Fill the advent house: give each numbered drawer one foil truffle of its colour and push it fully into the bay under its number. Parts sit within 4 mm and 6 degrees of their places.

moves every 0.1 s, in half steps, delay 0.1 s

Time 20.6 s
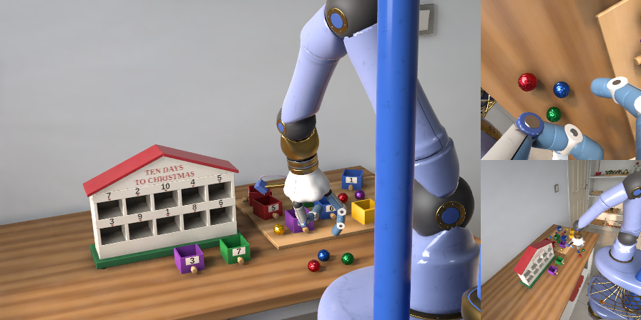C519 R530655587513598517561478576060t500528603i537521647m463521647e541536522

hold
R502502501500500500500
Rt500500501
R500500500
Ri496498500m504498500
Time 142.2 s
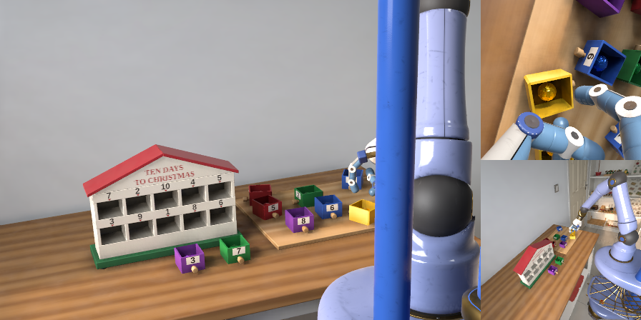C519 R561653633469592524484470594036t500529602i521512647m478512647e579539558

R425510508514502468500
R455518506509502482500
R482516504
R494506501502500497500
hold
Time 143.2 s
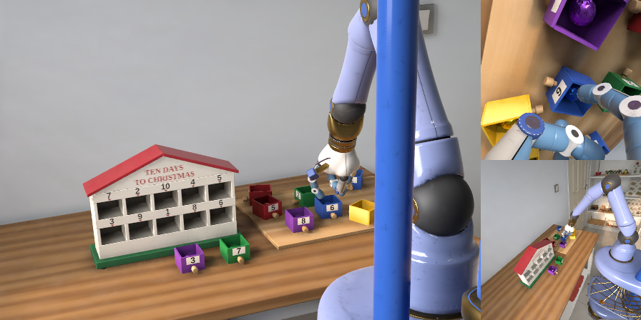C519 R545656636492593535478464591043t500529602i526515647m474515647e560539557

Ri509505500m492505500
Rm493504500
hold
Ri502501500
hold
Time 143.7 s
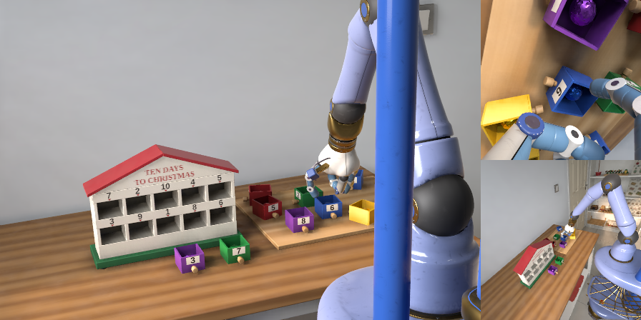C519 R545656636492593535478464591059t500529602i536521647m464521647e560539557

hold
R500512500
R501524498
R501534498
R500532500
R500526500
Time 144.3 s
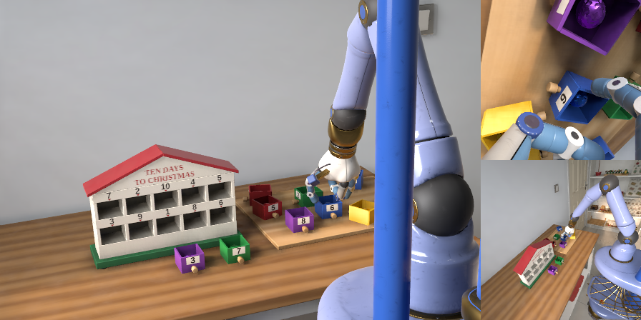C519 R545660635492593535478464591060t500529602i537521647m463521647e560541559

R500514500
R500506500
R500502500
hold
hold
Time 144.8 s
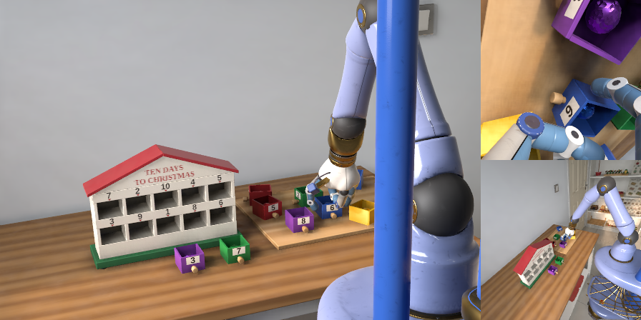C519 R545664635492593535478464591060t500529602i537521647m463521647e559543562

Ri491495500m509495500
hold
Ri491495500m509495500
Ri491495499m509495499
Ri490495499m510495499
Rm510496499
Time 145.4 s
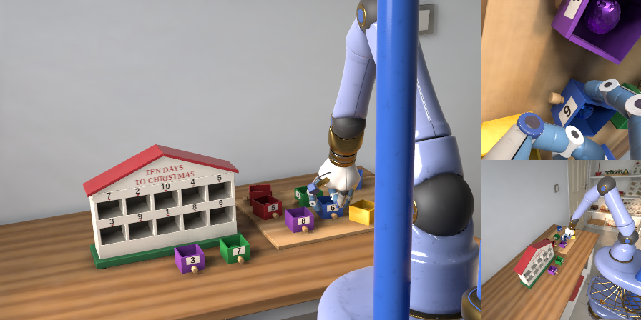C519 R545664636492593535478464591050t500529602i531516648m469516648e559542562

Ri491497499m510498499
hold
hold
hold
R500488500
R500470497
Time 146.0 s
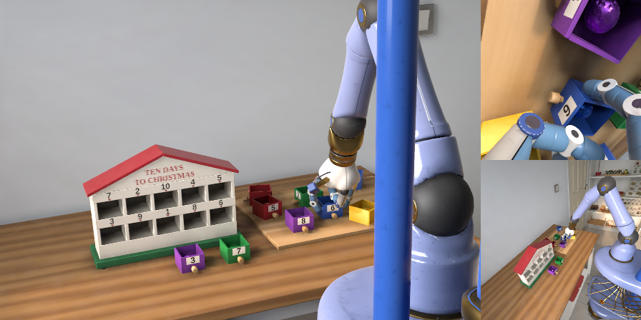C519 R545664635492593535478464591049t500529602i531516648m469516649e559542562

R496450495503498500500
R490440490504498501500
R473450476
R458466463502498501500
R437480447500496503500
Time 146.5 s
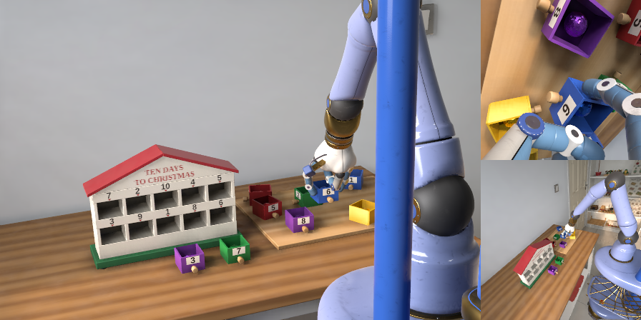C519 R541651632491593537477462590049t500529602i531515648m470515649e560537552

R426488433498496506500
R418492427499496504500
R416496425500496503500
R413502426499496502500
R413506426497496500500
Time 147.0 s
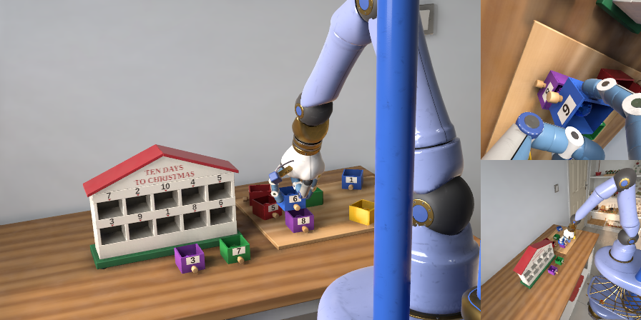C519 R520649613486592537475461589049t500529602i531515648m470515649e556534540

R413510426498494499500
R415514427
R420518431501496498500
R428516440501496498500
R439512461501496498500
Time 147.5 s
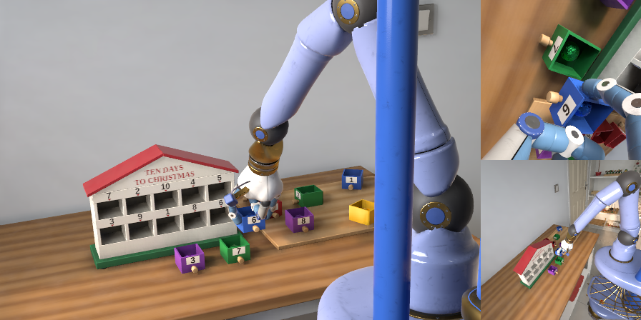C519 R497652594487592536471461587049t500529602i531515648m470515649e545535531

R451510485503498500500
R465506509503498500500
R479502521
R491500518
hold
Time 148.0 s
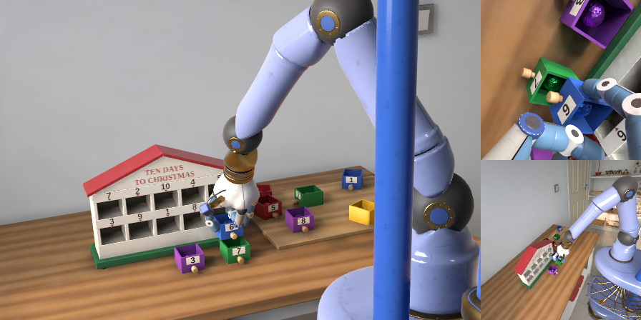C519 R487654594487592537469460586049t500529602i531515648m470515649e537538530

hold
hold
R497494513499504502500
R495492526499506502500
R492494530499504502500
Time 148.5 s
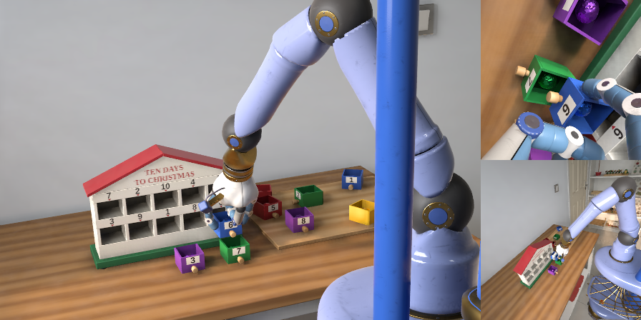C519 R486654596487592537471461587049t500529602i531515648m470515649e536539531

R493498522
R497498513
hold
hold
hold
R495500509501502498500
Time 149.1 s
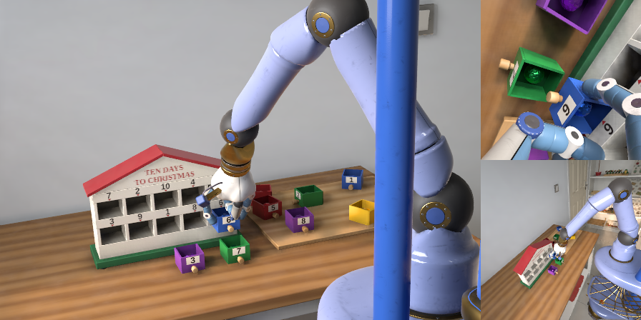C519 R485653600487592537472461588049t500529602i531515648m470515649e536540534

R491498515503502500500
R490498520
R491498518503500500500
R493498512
hold
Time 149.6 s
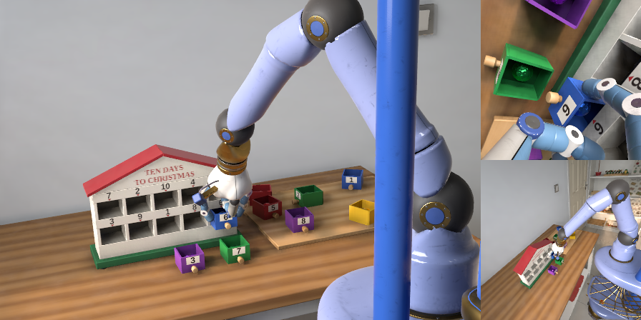C519 R484653604488592538472460587049t500529602i531515648m470515649e533541535

hold
hold
Ri508504500m492504500
Ri510506500m490506500
Ri510506500m490506500
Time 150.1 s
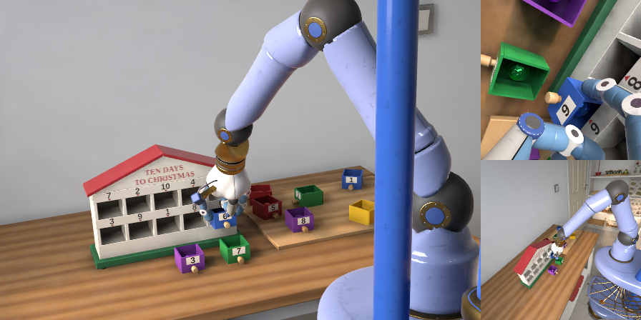C519 R483653604488591539472459587050t500529602i532515648m468515649e533541535

Ri505504499m494504499
Ri500502499m500502499
Ri497501499m503501499
Rm503500499
Ri498500499m502500499
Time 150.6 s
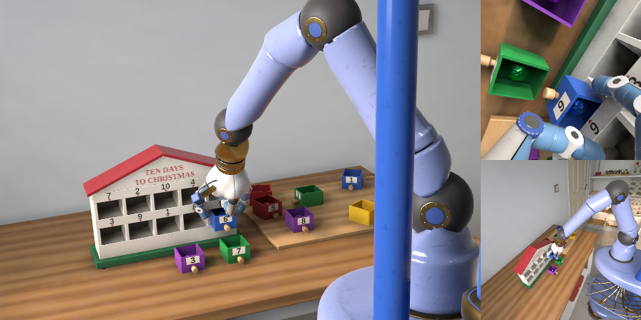C519 R483653604488591539472459587062t500529602i539521647m461521648e533541535

hold
hold
R512502471
R525508444
R541524443
R552540465
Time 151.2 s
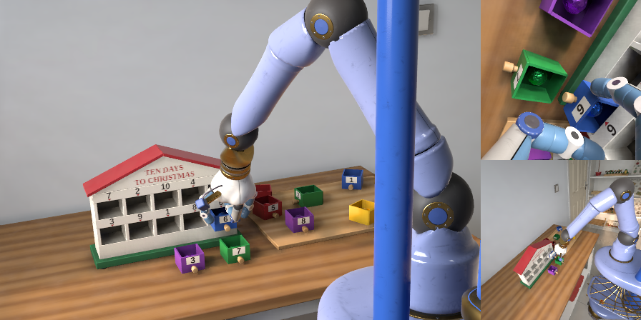C519 R487654597487591539472459587060t500529602i537521647m463521647e535540532

R552534492
R541516509
R521502519
R504498521
R495496516
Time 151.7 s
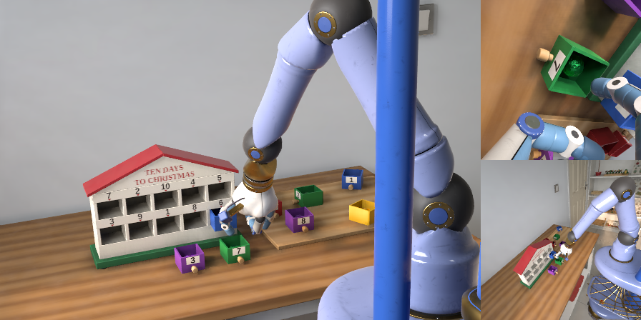C519 R496660597488591539472459587060t500529602i537521647m463521647e536539531

R495494514
R490494525
R486498537
R490500533
R493498520
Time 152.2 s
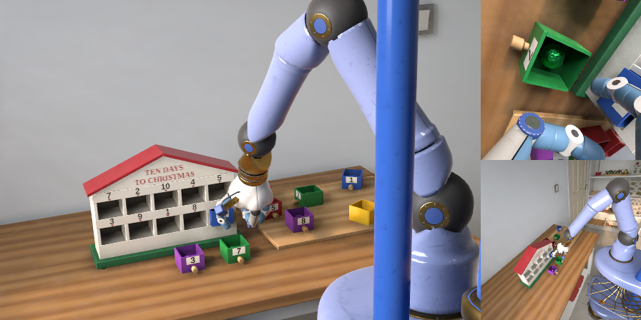C519 R494659604488591539472460587060t500529602i537521647m463521647e535540536

hold
hold
Ri501502500
Ri501503501
R501500498
R505494486i502504501
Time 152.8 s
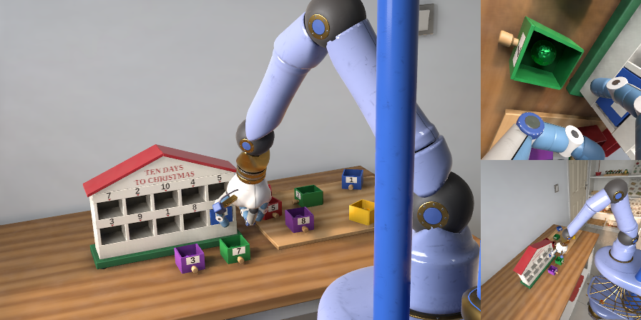C519 R493659605488591539472459587060t500529602i537521647m463521647e535541538

R515488474i502504500
R543478477496502499500i501500500
R572472498492502497500i499498500
R593474534490502497500i499497500
R599480561488502496500
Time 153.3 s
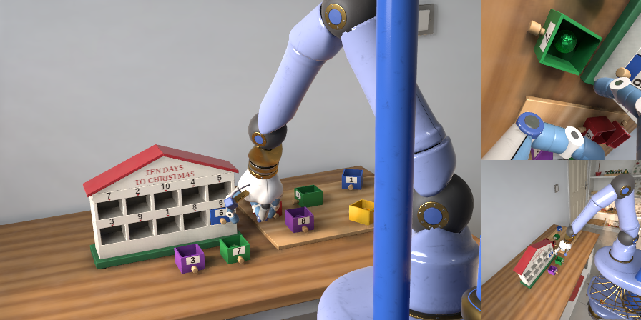C519 R502654602489592537472461588062t500529602i539523647m463521647e544536535

R596490572488502496500
R586500566490500497500i499500499
R560514546492500497500
R535522527
R514516511498502499500
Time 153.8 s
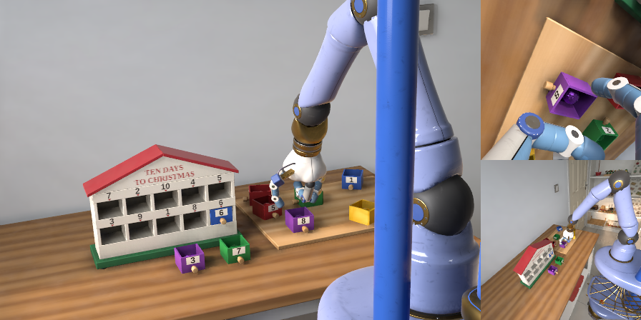C519 R525653617491596528472471592060t500529602i537522647m463521647e555536546

hold
hold
hold
R500512500
R498524499
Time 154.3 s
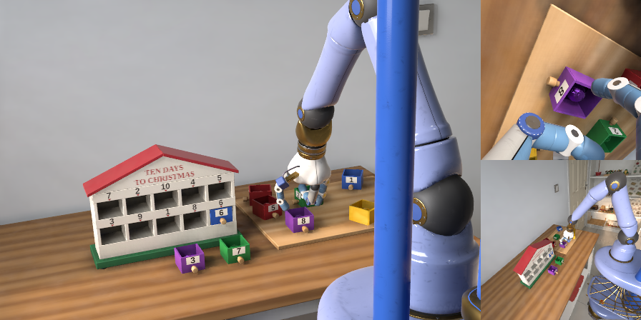C519 R527655618492596527473472592060t500529602i537522646m463521647e554537548

R498532499
R498532499
R501526498
R500514500
R500506500
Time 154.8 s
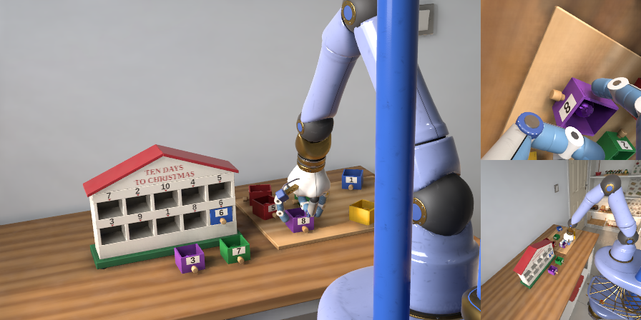C519 R527663618492596527473472592060t500529602i537522646m463521647e551539553

hold
hold
hold
Ri492495501m509495501
hold
Ri492495501m509495500
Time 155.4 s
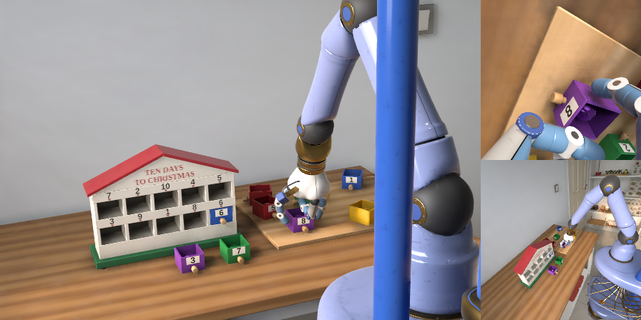C519 R527664618492596527473471592058t500529602i536521647m464520647e551540553

Ri491495499m510494498
Ri490495498m512494497
Rm511496498
Rm510499498
hold
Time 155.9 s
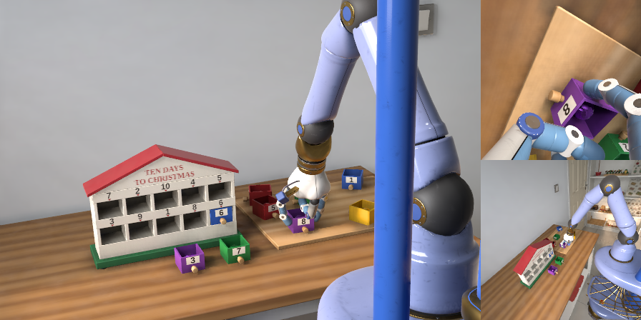C519 R527664618492596527473471592049t500529602i532516648m470514648e551540553

hold
Ri490497498
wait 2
R500486500502498501500
R500470497504498501500
R498450493507500500500
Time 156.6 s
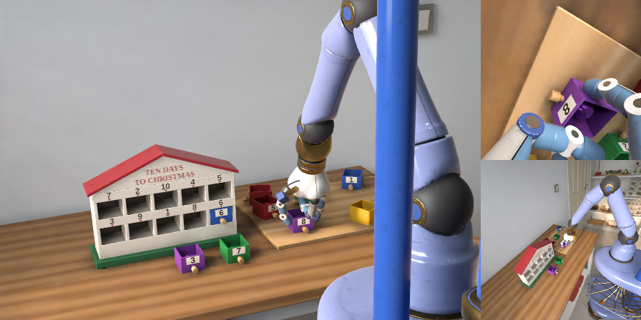C519 R527663618492596528473471592048t500529602i532515648m470514648e552539552

R490442490509500502500
R477450477
R461466462499498502500
R441482442498498503500
R426492428501498506500
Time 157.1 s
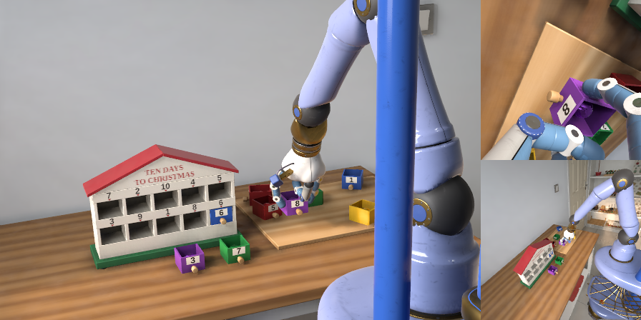C519 R522650613490594532472467590048t500529602i532515648m470514648e555534541

R419496422502498504500
R415496424500496503500
R411500429498496499500
R406506435e450512479
R400512446497498498500e437518484
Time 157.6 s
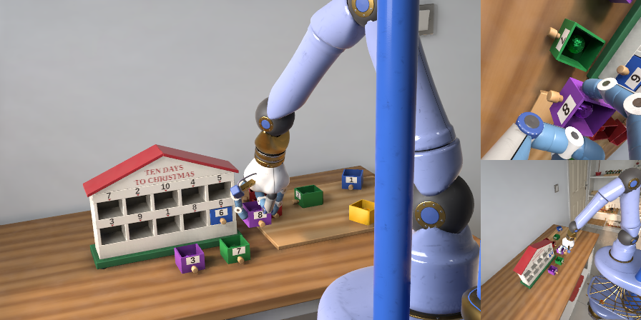C519 R500649594487594532471465589048t500529602i532515648m470514648e550534532

R403516458500496497500e433524492
R419518483e442526500
R436514504500498500500
R457508520
R478502526
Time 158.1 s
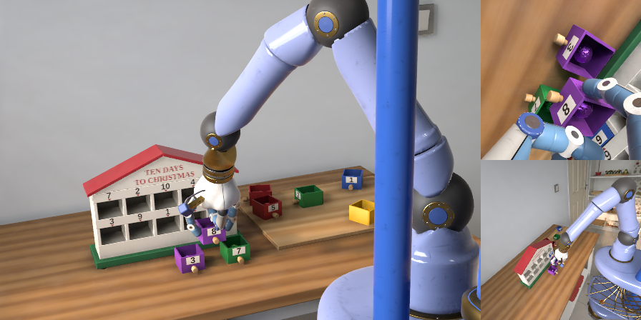C519 R477653586489594531468467589048t500529602i532515648m470514648e534540531

R491500518
R497498508
hold
hold
R497500510
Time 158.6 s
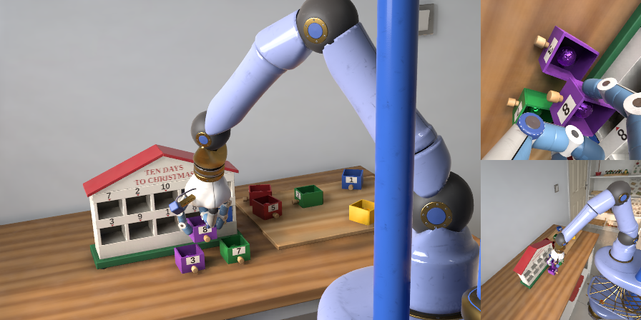C519 R474653589489594531468467589048t500529602i532515648m470514648e532542533

R493498520502500501500
R490500525
R490500525
R492500524
R490498525
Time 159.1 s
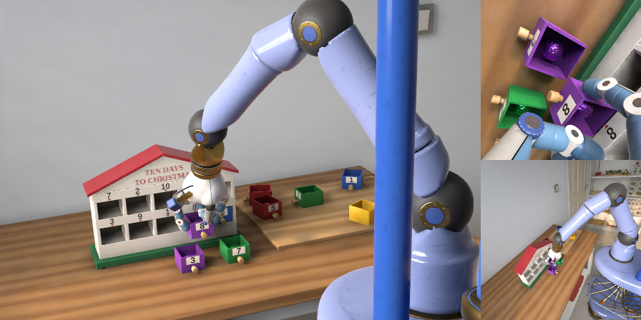C519 R471653595488594532468466589048t500529602i532515648m470514648e530543536

R492498527
R493498525
R495498516500500503500
hold
R500500500
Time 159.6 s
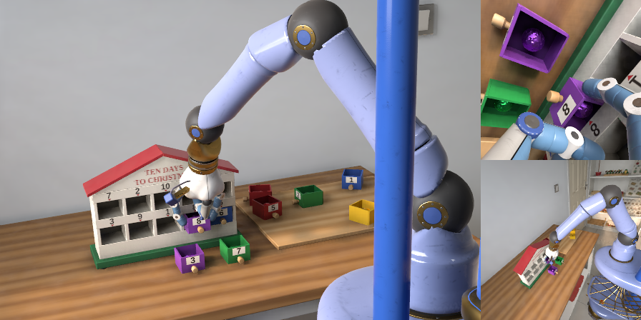C519 R470653601488594532469466589048t500529602i532515648m470514648e528545539

hold
Ri508504500m491505500
Ri510506500
Ri510506500m490505500
Ri505504499m494505499
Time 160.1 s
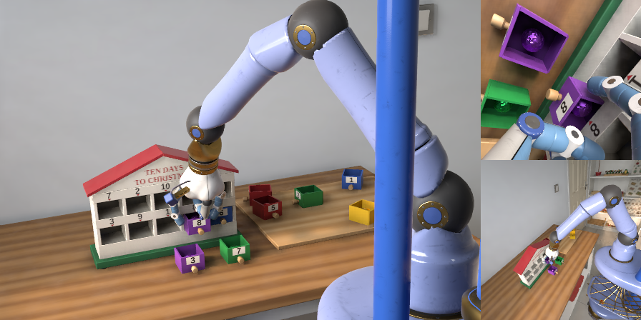C519 R470653600487594532469466589058t500529602i538519648m464518648e528545539

Ri499502499m499503499
Ri497501499m502501499
hold
Ri498500500
Rm501500500
Ri499500500
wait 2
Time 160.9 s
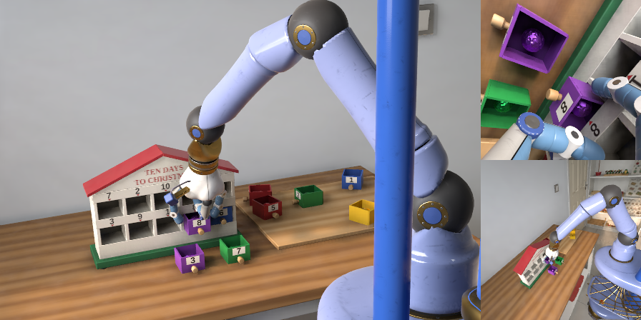C519 R470653600487594532469466589061t500529602i538521647m462521647e528545539

hold
R510502470
R523506444
R540520445
R551536463
R549528489
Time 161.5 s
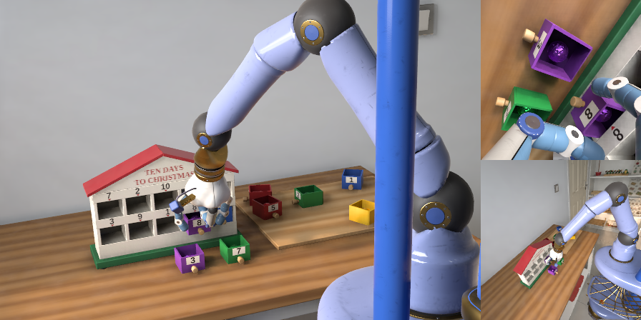C519 R474655592487594532469465589061t500529602i538522647m462521647e531542534

R540512510
R520502520
R503500520
R495498516
R495494514
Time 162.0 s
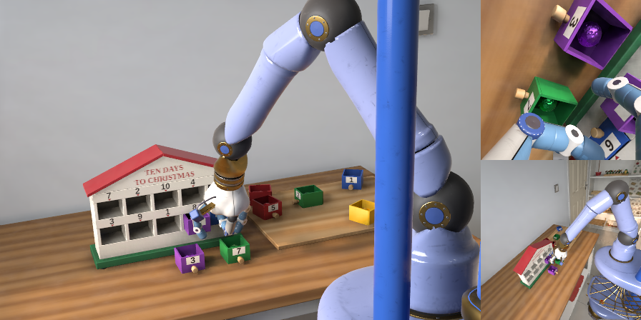C519 R482659593487594532469466589061t500529602i538522647m462521647e533541536

R493496522
R491498528
R490500525
R494498518
R495498509
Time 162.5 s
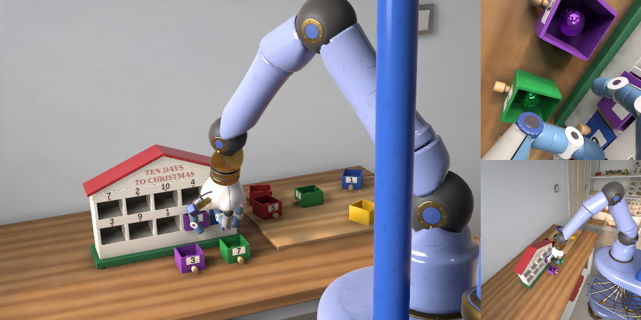C519 R480659599488594532469466589061t500529602i538521647m462521647e532543539

hold
R500500500
hold
R501500498
R505496486
R509490469
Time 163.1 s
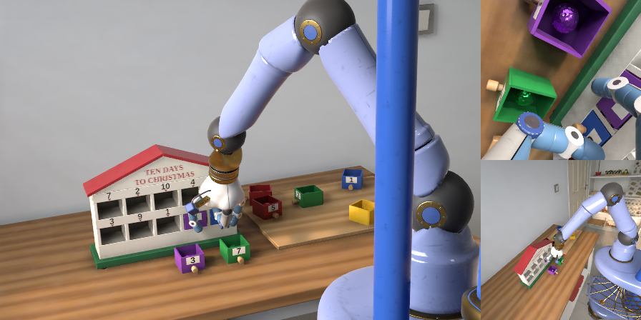C519 R479659600487594532469466589061t500529602i538522647m462521647e531543540

R500488444503500500500
R482492425506500499500
R457500424509498502500
R443508436510498503500
R448510453509498502500
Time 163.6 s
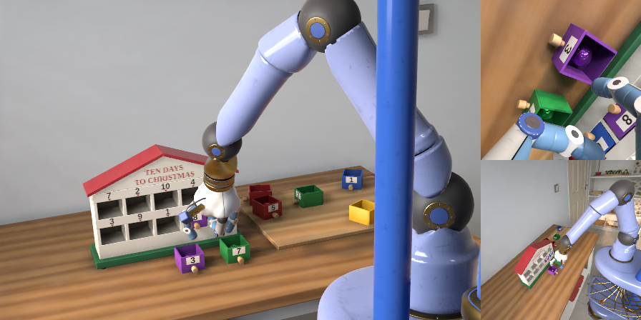C519 R476657585486593535468462587061t500529602i538522647m462521647e531541529

R463508469507498500500
R483504487
R495500496502500501500
hold
hold
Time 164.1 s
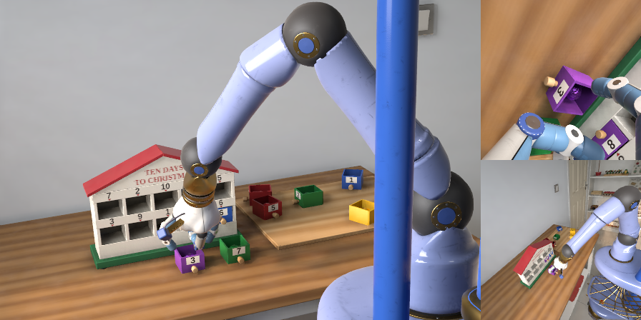C519 R468659578485590540468457585061t500529602i538522647m462521647e525544521

R498512503
R496526505
R498534503
R500534503500502500500
R502526501
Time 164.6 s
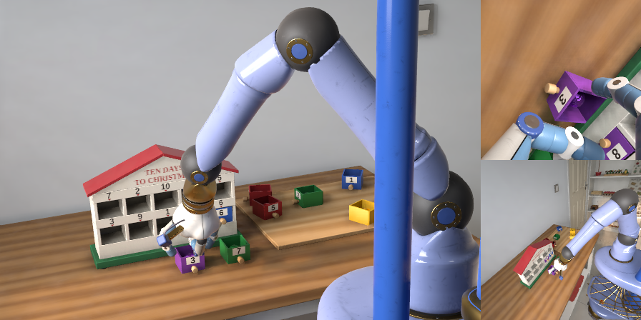C519 R467663579485590540468457585061t500529602i538522647m462521647e522546522

R500514500
R500506500
hold
hold
hold
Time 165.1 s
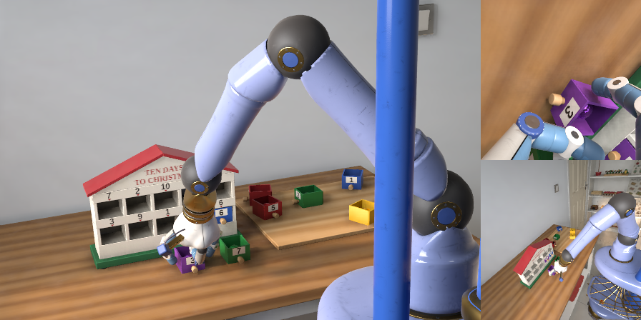C519 R467667579486590540469457585061t500529602i538522647m462521647e519549522

Ri492495500m508496500
Ri491495500m509495500
Ri491495500m509495500
Ri491495500m508495500
Ri491496500m509496500
Ri490496499m510496499
hold
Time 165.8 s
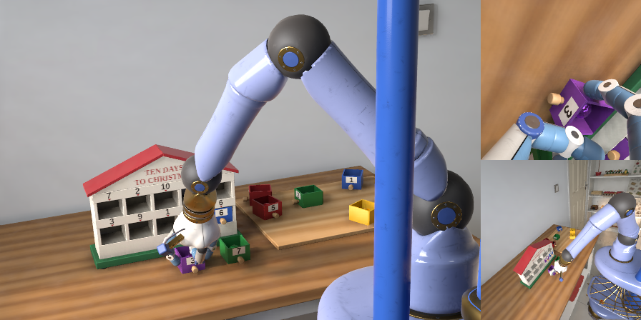C519 R467667579485590540469457585050t500529602i531516648m469517648e520549522

Ri490497498m510497498
hold
hold
R501486498
R501468498
R498446499501500498500
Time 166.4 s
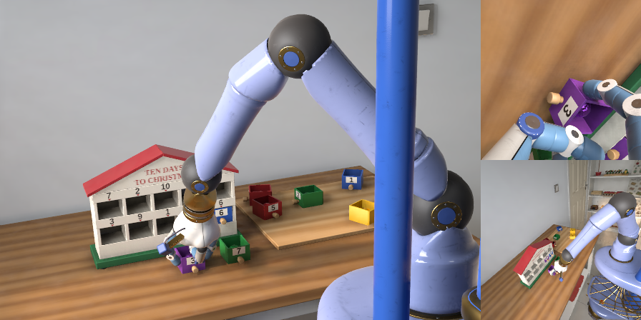C519 R467666579486590540469457585049t500529602i531516648m469516648e520548522

R493432500502500497500
R478438493502500497500
R458456485504500498500
R431478475503500502500
R410494469501500508500
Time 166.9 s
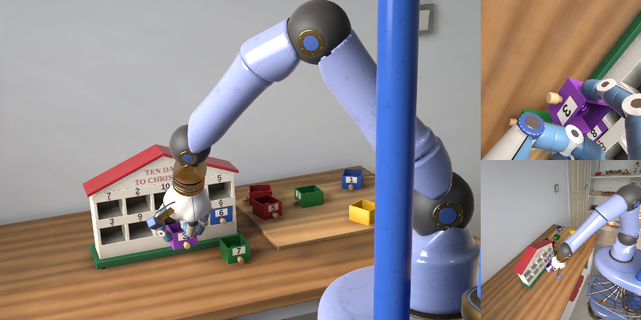C519 R462651577487590542468456584049t500529602i531515648m469515648e526544520

R402506467497500508500
R402512467496500505500
R415516483502500501500
R434514500506500499500
R457510517506500499500
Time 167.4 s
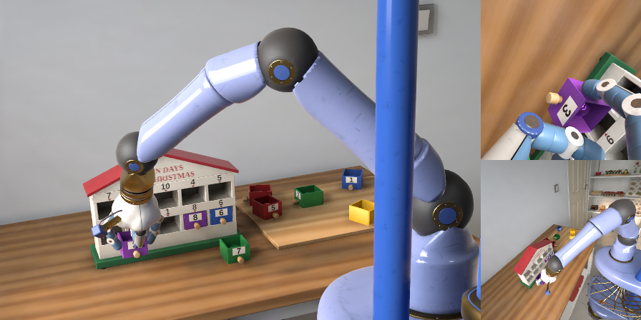C519 R438653570484590542470456584049t500529602i531515648m469515648e513554519

R475504526
R488500519
hold
hold
hold
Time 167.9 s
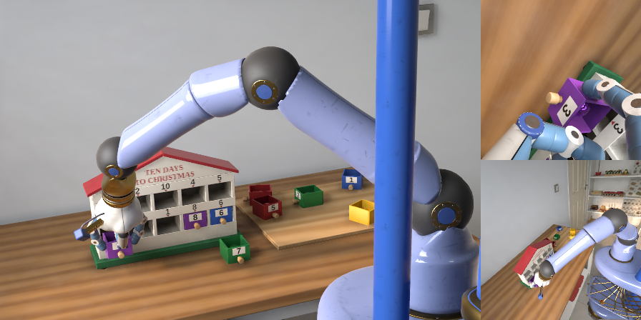C519 R431654574485589544470454583049t500529602i531515648m469515648e508560520

R497498510
R493498520
R490498523
R490498523
R490500525
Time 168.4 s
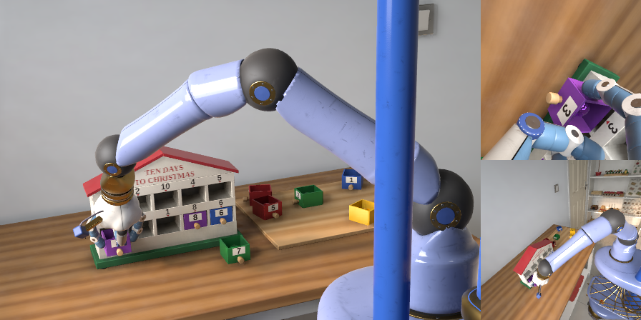C519 R430654577485589544470454583049t500529602i531515648m469515648e507561522

R489500527502498501500
R489498527
R492498524
R495500516
hold
